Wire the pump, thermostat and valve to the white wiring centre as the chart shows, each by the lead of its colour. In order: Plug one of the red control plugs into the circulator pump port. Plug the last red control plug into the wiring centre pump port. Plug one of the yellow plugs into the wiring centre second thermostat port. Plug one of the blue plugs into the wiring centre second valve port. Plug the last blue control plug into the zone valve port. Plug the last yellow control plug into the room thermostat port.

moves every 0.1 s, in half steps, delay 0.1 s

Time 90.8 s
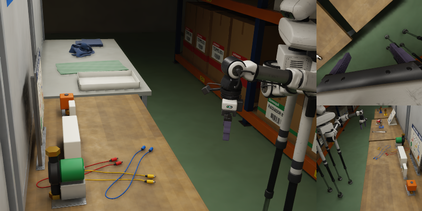C522 R562640545500600500517500598110e645601572

hold
B502498502
B507494506
B514488511
B521482517
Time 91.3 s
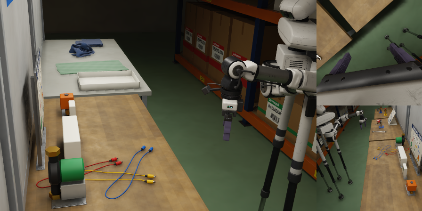C522 R562640545500600501516499599110e644601573

B528476523
B534471529
B539467534
B544464537
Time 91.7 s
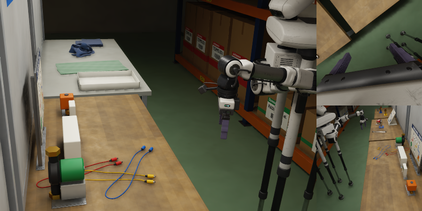C522 R559640548500600501508499600110e639601583

B548461540
B551458542
B552457544
B553457544
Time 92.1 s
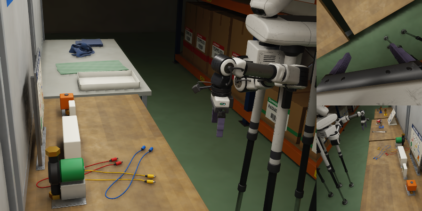C522 R554640552500600501497499600110e630601596

B552458543
B550459542
B547461539
B543464536
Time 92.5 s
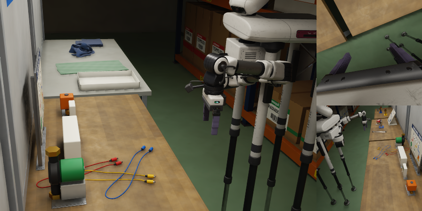C522 R548640556500600500485500599110e619601608

B539467532
B533472529
B527477523
B520483517
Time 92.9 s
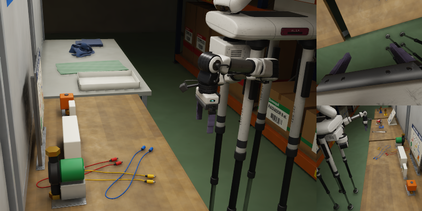C522 R544640558500600500477500597110e610601616

B513489511
B506495506
hold
hold
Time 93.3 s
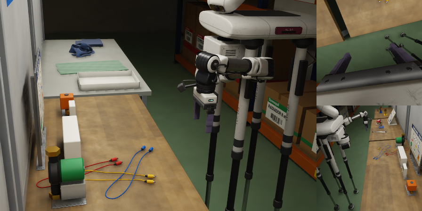C522 R543640558500600501475500597110e608601618

hold
hold
hold
R498500500
R492502501500504502500
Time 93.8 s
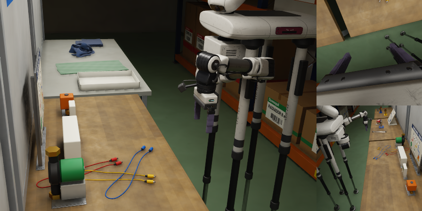C522 R543640558500600501475500597110e608601617

R484504504501510506500
R475506506501516508500e500502500
R465506509500520512500e498496500
R453506513500526516500e496498499
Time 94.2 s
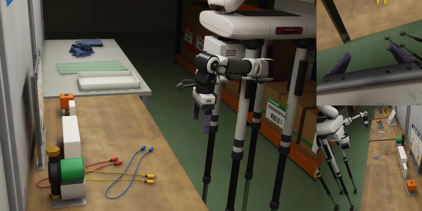C522 R540641559496600501483498598110e608601617

R446508516501530518500e497506496
R436508520499536522500e495506495
R429506525498540527500e497508494
R422504530498544529500e495506495
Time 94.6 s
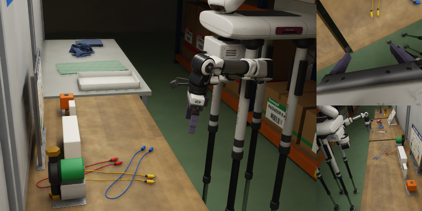C522 R528642563483598503505497600110e607602616

R414500535497546533500e493506493
R405498541495548535500e491510491
R402494547494550539500e493510493
R399488554491552544500e493508493
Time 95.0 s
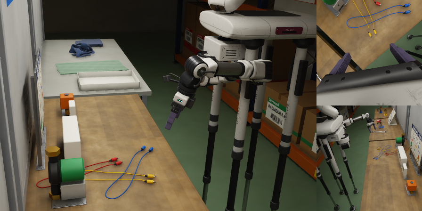C522 R510642570463592510537505593110e605604615

R398482558489552548500e493510493
R396476563488550550500e491512491
R397470565484548553500e488512490
R399462568482544555500e491512491
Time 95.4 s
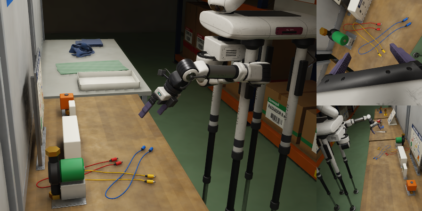C522 R490639582440578520562528573110e603605613

R403456568481540560500e488514490
R407452567477536560500e488514490
R412448562475530563500e488514490
R420444559475522561500e488516490
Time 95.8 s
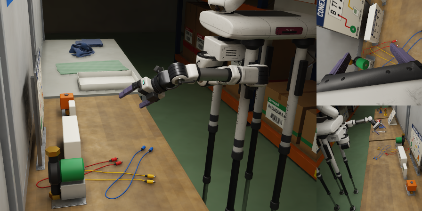C522 R470630596421553530561563549110e600608611

R427444552475514559500e488518490
R432446545472506557500e486516490
R439452536470500553500e486516490
R446460529469492547500e484516490
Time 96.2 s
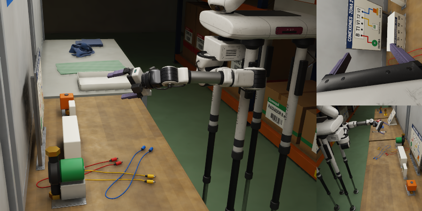C522 R456619606408524530533589530110e597610609

R453468521470486541500e486518490
R459480512469480533500e484518490
R465494507467476523500e484516490
R470510503468472515500e482516491
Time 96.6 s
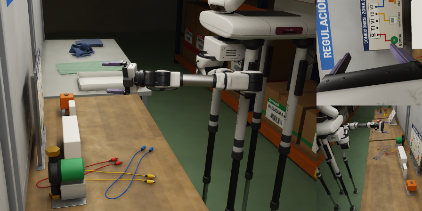C522 R446613609402504517506599511110e593613607

R475522498468468505500e482516491
R482534487469464497500e480516491
R489552465471458482500e482518491
R499560441478454475500e476526490
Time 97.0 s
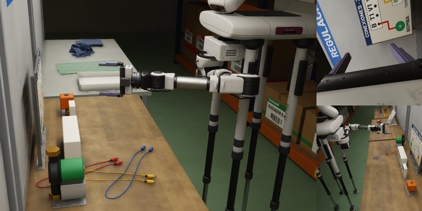C522 R442618608400503494504599490110e590617605

R512562419491450469500e476528490
R522568406500448464500e472524490
R526580405505452453500e464516489
R526596417507462440500e452508489
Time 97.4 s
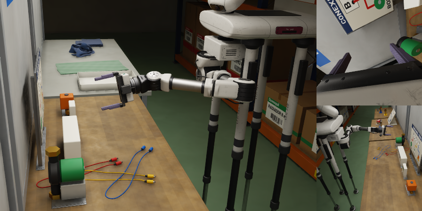C522 R444632592411524461530595491110e585622603

R526602443507476430500e446496490
R526602472509490426500e440496491
R528592498513502427500e440492493
R531582517517512429500e443494495
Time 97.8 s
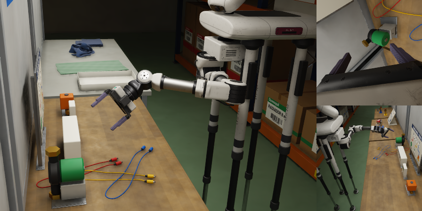C522 R449652582438563453571571501110e573622601

R533570533520522432500e443494497
R534556547522528436500e445494498
R535544557527532441500
R534532562531536449500
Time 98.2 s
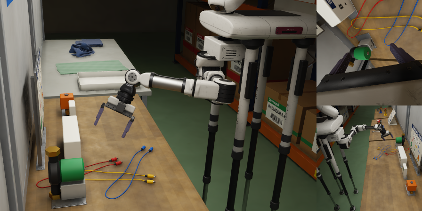C522 R456665590468590471595532495110e563621601

R532518564531538455500
R530508564530540461500
R528498562531540465500e460496504
R527492557530536469500e464490505
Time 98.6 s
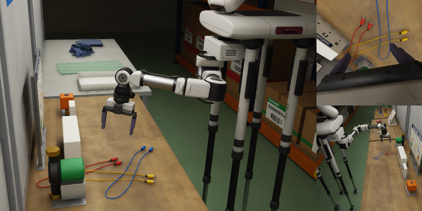C522 R462669603493600497596506472110e555620602

R524488551529534475500e468492505
R521486547527532480500e472498504
R517484542526530484500e474500504
R513482534524526486500e474500504
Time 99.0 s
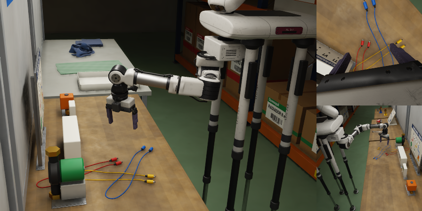C522 R467666613511598516587498450110e549619603

R512484526521520489500e480500503
R512488522515516492500e484500502
R508492515511512494500e492496503
R504492510508508497500e496496503
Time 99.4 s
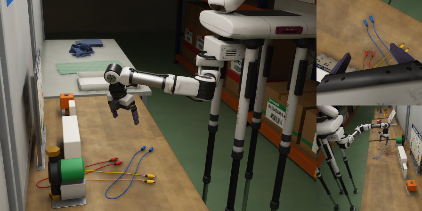C522 R469663618521594526579499438110e546619603

hold
R500498502
hold
hold
R498502500500500500460
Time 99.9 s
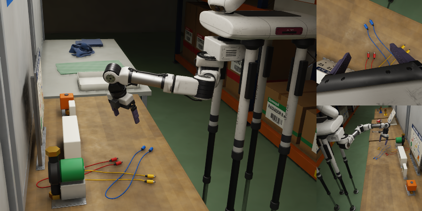C522 R470663619523593528577500437110e546619603

R492516499500500500460e492496501
R485536496500500500460e488488504
R475560494e477482508
R468578491e469502507
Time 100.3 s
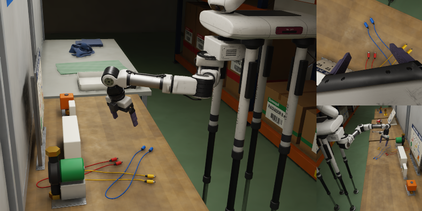C522 R467669619523593528577500437095e543617604

R462590490500500500460e462530506
R460596490500500502460e458548504
R460594492500500502462e461548508
R464584491e463542510
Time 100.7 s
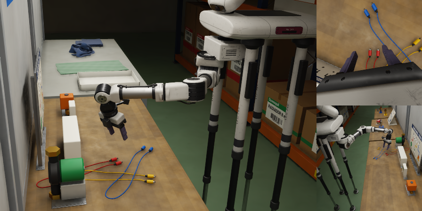C522 R459688617523593528577500436070e535624606

R472564492
R481540495
R490520498
hold
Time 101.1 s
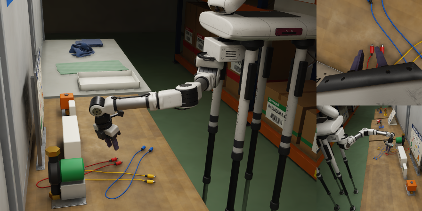C522 R455697616523593528577500437032e530630607

R500502498
hold
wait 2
R502514498
R501530496
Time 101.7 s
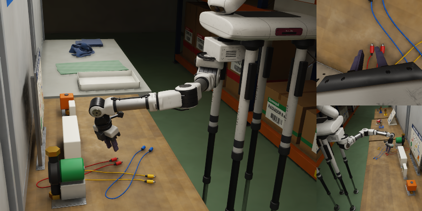C522 R455698615522593528577500436032e531631607

R503548493500502498500
R501556494
R501552496e492524503
R500540498e496516503
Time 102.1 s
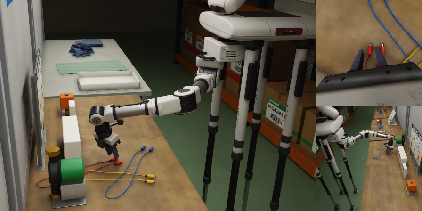C522 R455709614524593528577499436032e529636608

R500524500e500508502
R500518500e502508502
hold
hold
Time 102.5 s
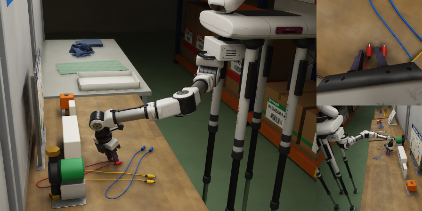C522 R455712614523593527577500436032e529637608

R500506500500500500468
hold
hold
hold
hold
